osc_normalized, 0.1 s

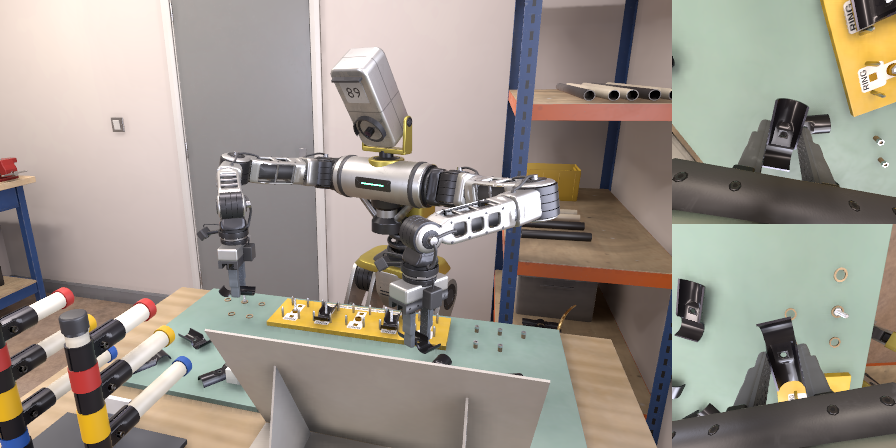R 522 -116 92, 0 0 -100, -86 -50 0, 32. L 474 344 92, 1 0 -100, -96 28 -1, 32. Base. Camera 1233 743 582, -75 -59 -29, -61 79 -2

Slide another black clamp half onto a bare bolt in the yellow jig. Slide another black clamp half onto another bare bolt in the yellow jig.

[-0.070, 0.081, -0.002, -0.001, -0.001, 0.308, 0.60, -0.119, -0.045, -0.002, 0.004, 0.001, -0.271, 1.00, 0.000, 0.000, 0.000]
